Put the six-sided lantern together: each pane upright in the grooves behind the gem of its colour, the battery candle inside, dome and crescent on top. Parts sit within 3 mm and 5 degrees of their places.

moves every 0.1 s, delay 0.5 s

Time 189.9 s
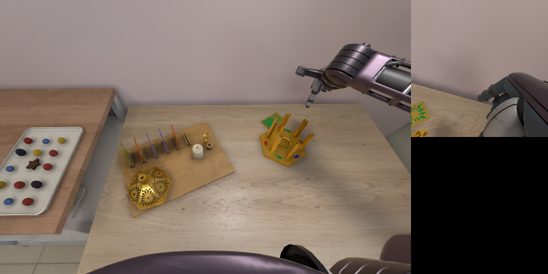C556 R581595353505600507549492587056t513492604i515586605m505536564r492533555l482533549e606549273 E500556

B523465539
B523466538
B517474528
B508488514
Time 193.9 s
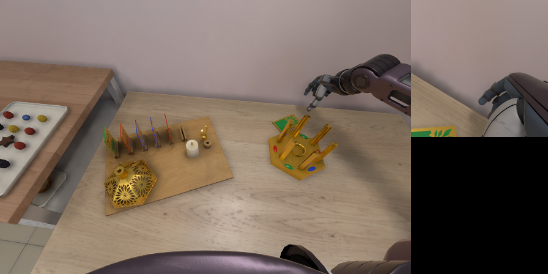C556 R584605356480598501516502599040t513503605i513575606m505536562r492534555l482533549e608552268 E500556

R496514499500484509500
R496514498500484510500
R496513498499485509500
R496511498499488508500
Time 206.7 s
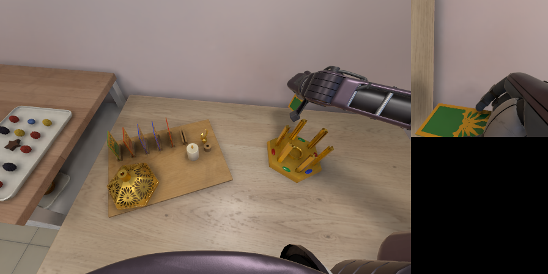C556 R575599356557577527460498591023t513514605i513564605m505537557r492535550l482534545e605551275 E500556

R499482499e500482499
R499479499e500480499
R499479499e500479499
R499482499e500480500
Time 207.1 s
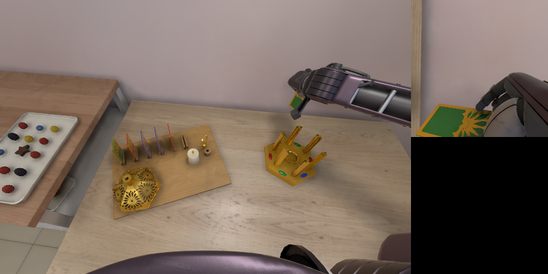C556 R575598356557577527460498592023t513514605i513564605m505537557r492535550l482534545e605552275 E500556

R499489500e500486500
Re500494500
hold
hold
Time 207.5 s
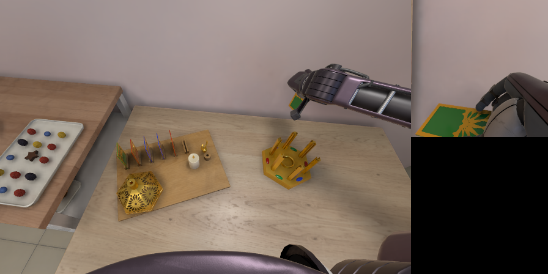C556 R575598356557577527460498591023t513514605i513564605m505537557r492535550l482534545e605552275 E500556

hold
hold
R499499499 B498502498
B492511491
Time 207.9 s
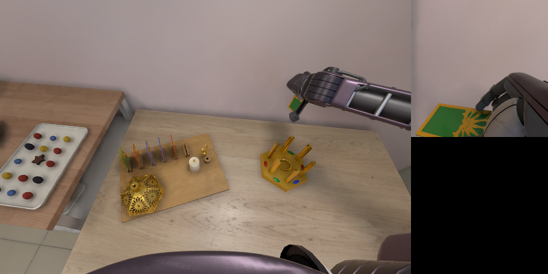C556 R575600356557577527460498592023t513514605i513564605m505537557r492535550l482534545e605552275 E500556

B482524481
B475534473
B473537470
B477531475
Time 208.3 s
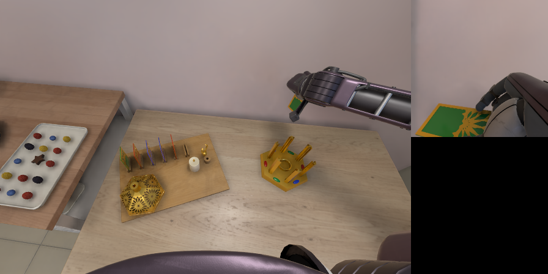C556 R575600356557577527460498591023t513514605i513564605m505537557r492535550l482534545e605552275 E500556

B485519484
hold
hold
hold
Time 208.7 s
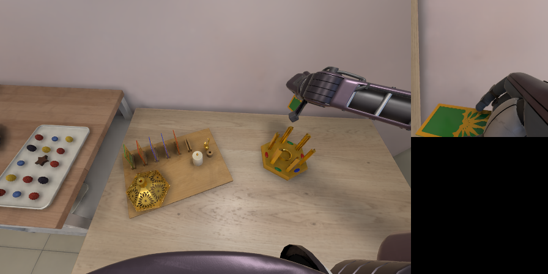C556 R575599356557577527460497591023t513514605i513564605m505537557r492535550l482534545e605552276 E500556

hold
hold
hold
hold
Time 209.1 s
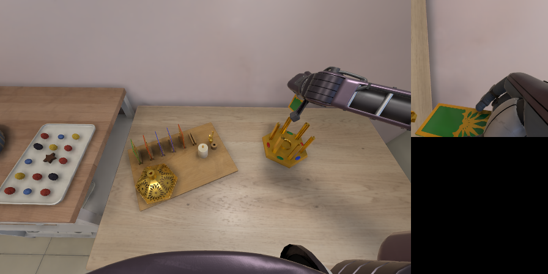C556 R576599356557577527460498592023t513514605i513564605m505537557r492535550l482534545e606552276 E500556

hold
R492499499
R482498498
R470498497
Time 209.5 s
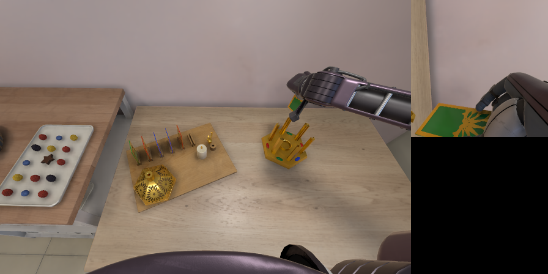C556 R575600356557577527460498592023t513514605i513564605m505537557r492535550l482534545e605552275 E500556

R462498497
R458498496
R457498496500501499500e478494528
R456498496
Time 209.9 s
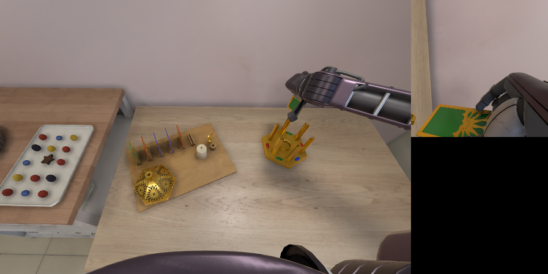C556 R573600356557577527460498591023t513514605i513564605m505537557r492535550l482534545e604552276 E500556

R456497496
R456498496e463465529
R456497496e454453528
R456496496t500504499i500495499e453461523
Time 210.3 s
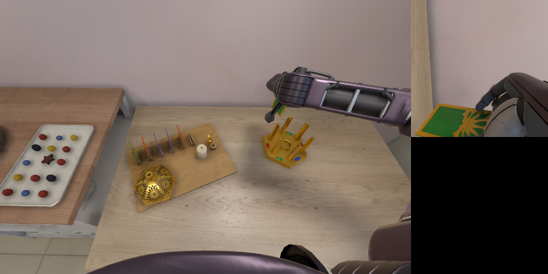C556 R557599355557577527460498592023t513514605i513564605m505537557r492535550l482534545e599552284 E500556

R457497495t500505499e453472518
R457498495500500500500t500504499m500500499e448475515
R457498495t500504500i500497500e445473510
R456497496500501499500e446480507
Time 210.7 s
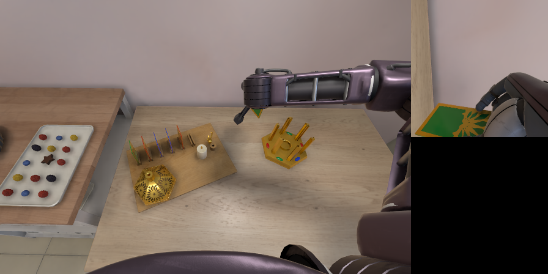C556 R538598354558577527460498592023t513514605i513564605m505537557r492535550l482534545e585544298 E500556

R455497496m500500501e447484503
R456497496t500503499e451489500
R457498495e456496499
R457503495501500500500e462508501
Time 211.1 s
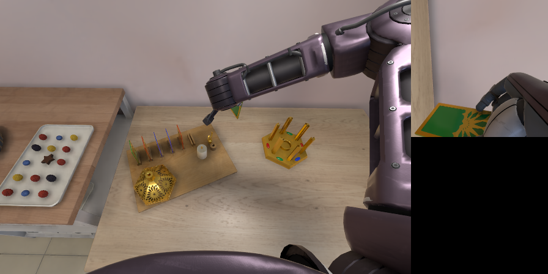C556 R520598352558577527461498592024t513514605i513564605m505537556r492535550l482534545e563530307 E500556

R459510496e467520504
R467521497e470525504
R474531497
R484537498
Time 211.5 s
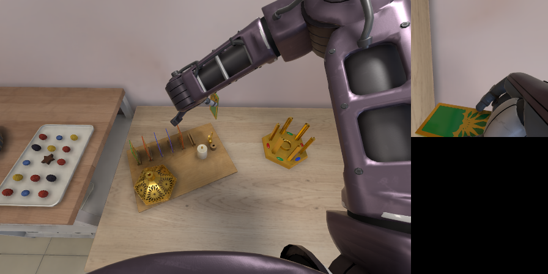C556 R501597351560576526462498592023t513514605i513564606m505537557r492535550l482534545e540522309 E500556

R493540498t500505500i500495499
R498541499501500500500t500506500i500494499m500500499
R500539499t500505500i500495499r500500499e496536502
R500530499500500500500t500506499i501494499l500500499
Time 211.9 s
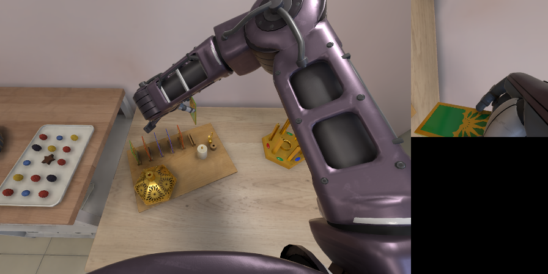C556 R485604350560576526462498592024t513514604i513564606m505537557r492535550l482534545e525529310 E500556

R500520499t500505499i501495499m500500499
R500509499t500504500i501497500
Rm500500501r500500501l501500501
hold
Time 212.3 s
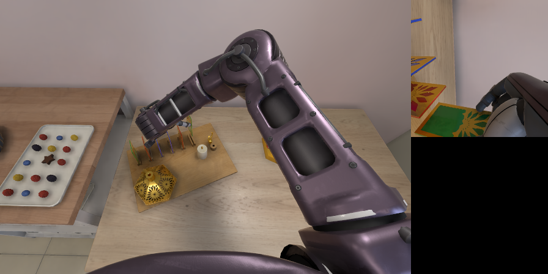C556 R482623350560575527462497593024t513514605i512563605m505537556r492535550l482534545e518548311 E500556

Rt500503499
hold
hold
R500500499
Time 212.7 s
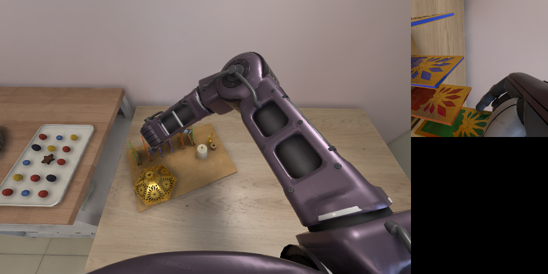C556 R482629350560575526462498593023t513514605i513564605m506537556r492535550l482534545e517552311 E500556

hold
hold
hold
R501502499
R501504499
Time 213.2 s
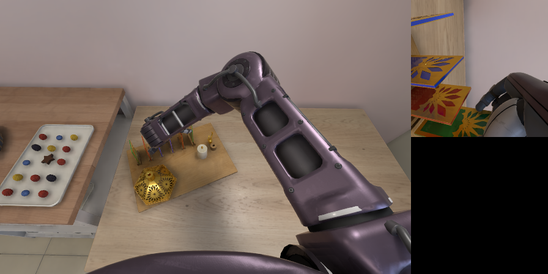C556 R482629350560576526462498593024t513514604i513564606m505537557r492535551l482534546e517552311 E500556

R501505500e501507500
R501505500e502509501
R501503500
R500501499
hold
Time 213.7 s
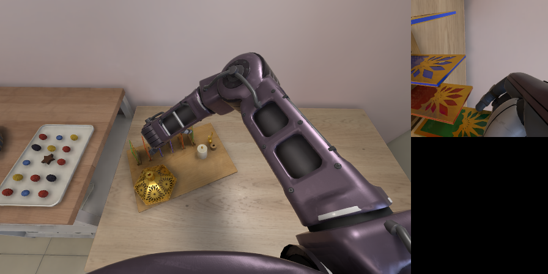C556 R482629350560576526462498592024t513514604i513564606m505537557r492535551l482534546e517553311 E500556

hold
R499500499
R498500499
hold
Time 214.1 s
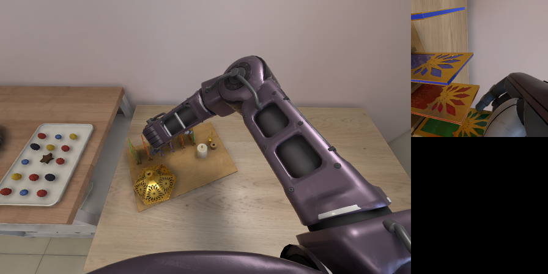C556 R483630350560576526462498592024t513514604i513564606m505537557r492535551l482534546e518554311 E500556

hold
R500500499
hold
hold
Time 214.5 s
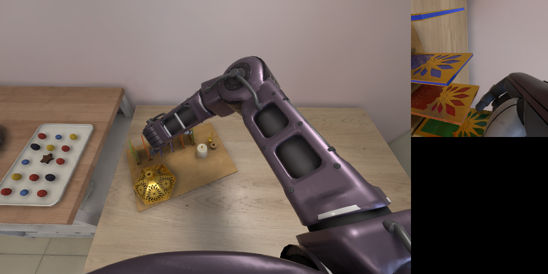C556 R482630350560576526462498592024t513514604i513564606m505537557r492535551l482534546e518554311 E500556

hold
R500500499
R501500499
hold
R500500500
R500501500
R500502499500499499500
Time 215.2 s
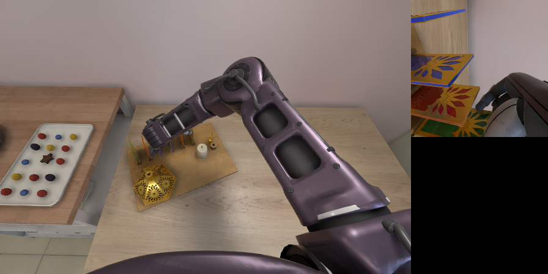C556 R482631350560576526462498593024t513514604i513564606m505537557r492535551l482534546e518554311 E500556

hold
hold
hold
R499503499
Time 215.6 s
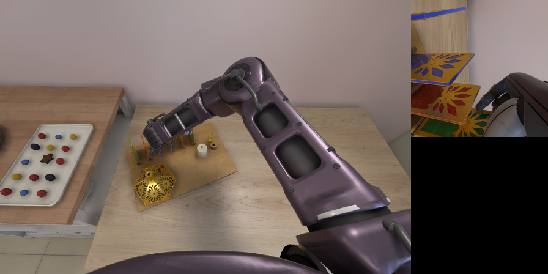C556 R483631350560576526462498593024t513514604i513564606m505537557r492535551l482534546e518555311 E500556

R499506499e503510500
R499507499e502512500
R500507500
R500504499
hold
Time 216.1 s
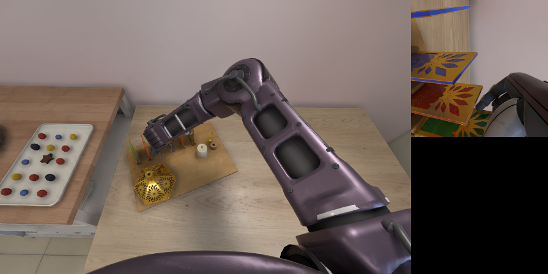C556 R483631350560575527461498592024t513514604i513564606m505537557r492535551l482534546e518555311 E500556

hold
hold
Rt500502500i500498499m500500501r500500501l500500501
Rt500497500i500503500m500500503r500500502
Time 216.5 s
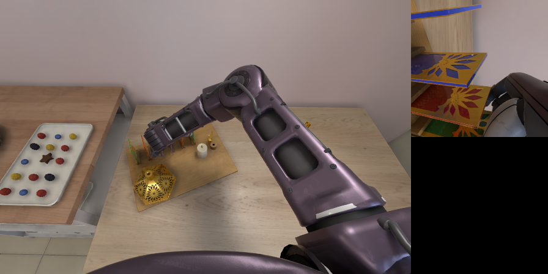C556 R483634350560575527461498592024t513514604i513564606m505537557r492535551l482534546e518558311 E500556

Rt500491500i500510500m500500505r500499504l500500502
Rt500489500i500512500m500500505r500499504
Rt500492500
Rl500500501
hold
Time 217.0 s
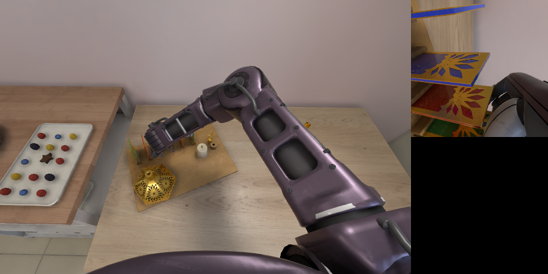C556 R483634350560575527461498592024t513514604i513564605m505537557r492535551l482534546e518559311 E500556

hold
R499497499l500499501
R500491499
R500484499e500483501
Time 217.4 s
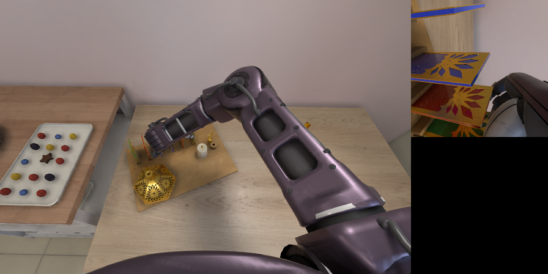C556 R483634350560575527461498592040t513504604i513576605m505537563r492534555l482534548e519559311 E500556

R500477499l500500501e499476501
R500474499499500503500
R500477500497500508500e522485505
R501480500495500512500l501499500e531493506
R502481500494500514500e531492505
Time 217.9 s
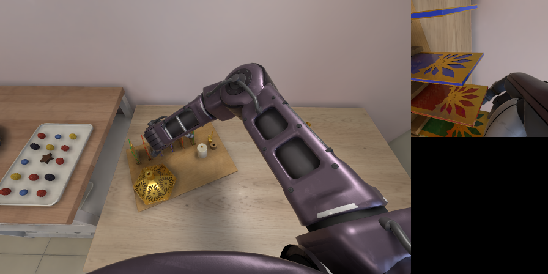C556 R483632350560575527461498592040t513503604i513576605m505537563r492534555l482533549e519557311 E500556

R502484500495500512500e523485502
R501487500496500510500e515483500
R500492499497500506500e509491500
Re504496500
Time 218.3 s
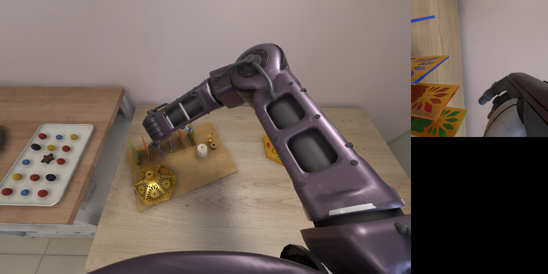C556 R483622350552582524461498592040t513503604i513576605m505537563r492534555l482533550e527549313 E500556

hold
hold
hold
hold
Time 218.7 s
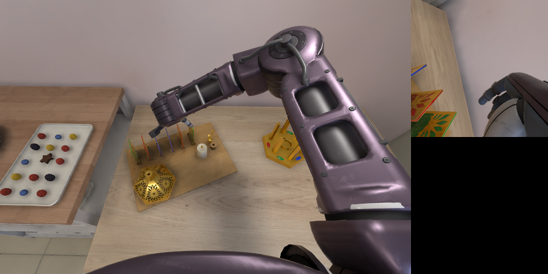C556 R483616350539590518461498592040t513503604i513576605m505537563r492534555l482532550e534543314 E500556

Rt500497500i501504500m499501509
Rt500492500i504509500m498511528
Rt500488499i505509500m499537540
Rt500489499i506509499m500549532
Rm502540515
Rm502523501
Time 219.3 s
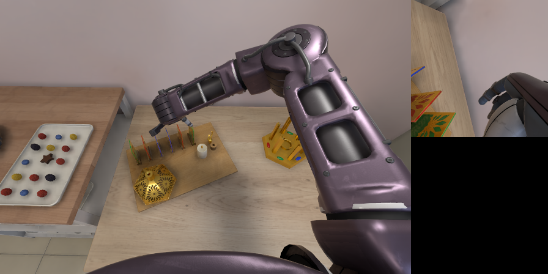C556 R483616350539590518462498592040t513503604i513576605m505537563r492534555l482532550e534543314 E500556

hold
hold
R500500499498496501500t500512501i500486501m500488500
R500501500495491501500t500516501
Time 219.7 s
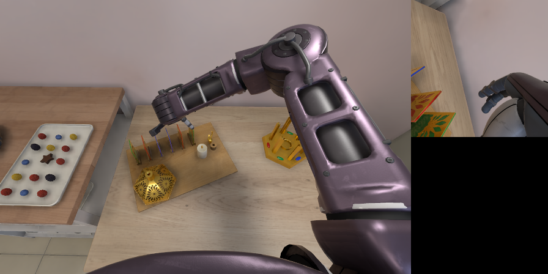C556 R483616350539590518462498592078t513490603i519588605m504576606r492534555l482532550e534543314 E500556

R501502500493488501500t500515501i500488500m500487500
R501502500492486501500t500512500i500490500m500488500
R501503500491485501500t500513500i500488500m500488500e521507500
R502503500491485501500t500513500i500488500m500488500
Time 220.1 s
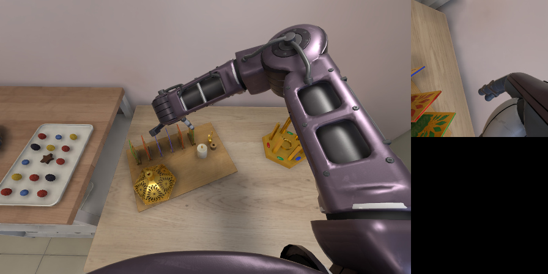C556 R483616350538591518459499591080t513492604i520586605m506587605r492534555l482532550e535543314 E500556

R502503500491485502500t500511500i500488500m500488500
R501503500491484502500t500510500i500489500m500488500
R501503500490484501500t500508500i500494500m500495500
R501503500491485501500t500503500i500495500m500495500
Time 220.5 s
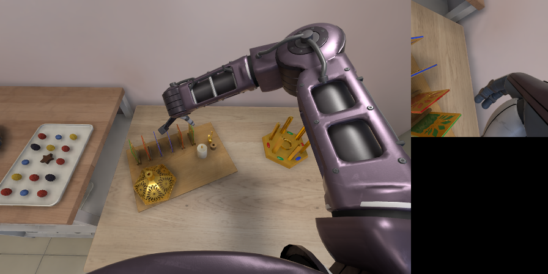C556 R483617350534593515444507582051t513508605i520571606m506572605r492534555l482532550e540543314 E500556

R500502500493485503500i500498500m500499500
R501502500494484504500t500505499i499495499m500496499r500500499
R501502500496483504500t500501500i500499500m500499500r499500500
R501502499497483505500t500505499i500498499m500497499r500500499
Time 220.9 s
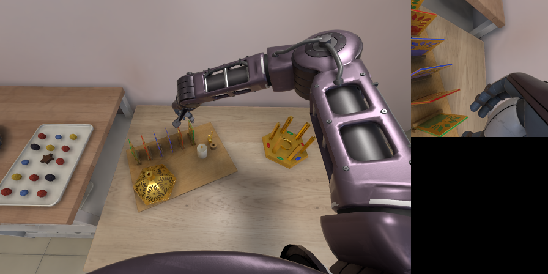C556 R484619350528596508424518563020t513523605i520555606m506556605r492534555l482532550e547545313 E500556

R501502499497483506500t500499500i500502500m500500501r500500501
R501502499497483506500
R501502500498483505500
R501502500498483505500
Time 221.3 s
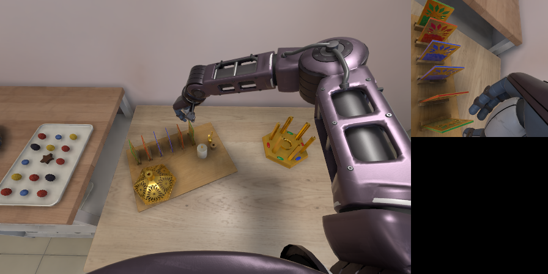C556 R484620350523597505412519544014t513526604i520552605m506554605r492534555l482532550e550547313 E500556

R501502499497483506500m500500499
R501502499497483506500
R501502500498483506500
R501502500498483505500
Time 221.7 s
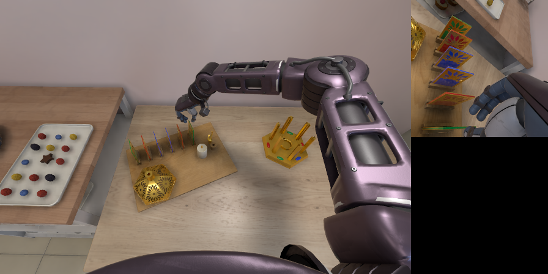C556 R485621351513599505403512519014t513526604i520553605m506553606r492533556l482532550e555554312 E500556

R501502500497483505500e488509500
R500502499497484506500
R500502499498486505500
R500501499499489504500
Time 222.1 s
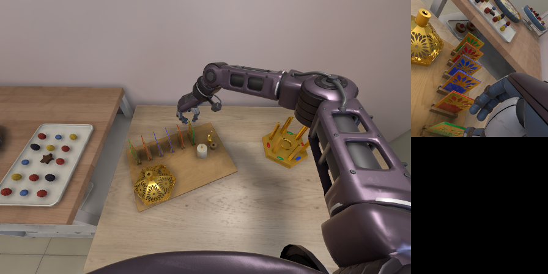C556 R485622351502600502400502491015t513525604i520553605m506553605r492534556l482532550e555564311 E500556

R500500500499494502500
R499500499
hold
hold
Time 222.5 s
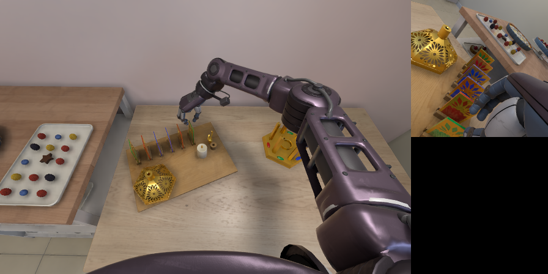C556 R486623351494600498405493470015t513525604i520553605m506553605r492534556l482532550e551567311 E500556

R500504500e497498501
R499509500501499499500
R499512499
R499514498
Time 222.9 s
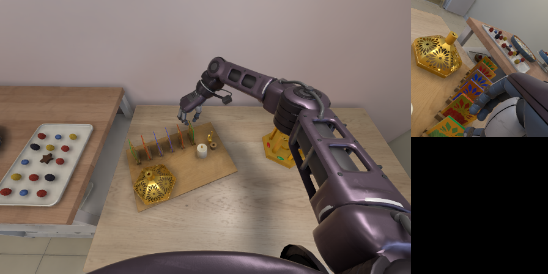C556 R485623351491600496408490463015t513525604i520553605m506553605r492534556l482532550e547569311 E500556

R499513499500500499500
R499510500t500504500i500496500m500496500
R499506499
Rt500504500i500495500m500496500
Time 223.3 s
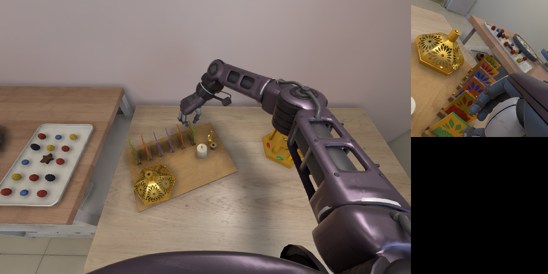C556 R486627351492600497408491462015t513525604i520553605m506553605r492534556l482532550e546569311 E500556

Rt500504500i500495500m500496500
Rt500504500i500495500m500496500
Rt500504500i500495500m500496500
Rt500504500i500495500m500495500
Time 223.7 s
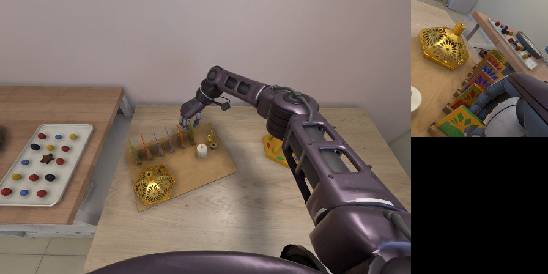C556 R486632351493600497408492462012t513527604i520552605m506552605r492534556l482532550e544572311 E500556

Rt500501500i500499500m500499500
R500492499t500505498i499497498m499499499r500500499
R500484499t501510496i498495497m499497498r500500497l500500498
R499474500500505500500t501513495i499495497m499496497
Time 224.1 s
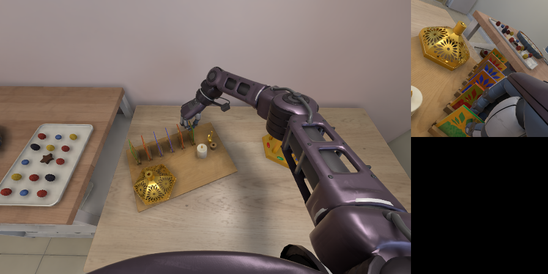C556 R486632351493600497408492462002t513531604i520546606m506547605r492534556l482532550e544573311 E500556

R499469499500511499500i499496497l501500498
R501468498500515499500t502514495i499495498m500494498r500500498l501500498e526478501
R502469499500517500500r500500498e527477499
R505473499500518500500t502512496r500500498l500500498e525479498
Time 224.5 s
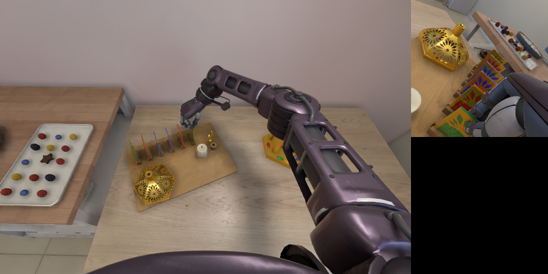C556 R486629351493600497408492462000t513532605i520543606m505545605r492533555l482532549e545571311 E500556

R508476500499518500500i498492497r500500498l500500498e524480496
R510479499499518500500
R513481499499519500500r500500498l500501498
R517485500500518500500
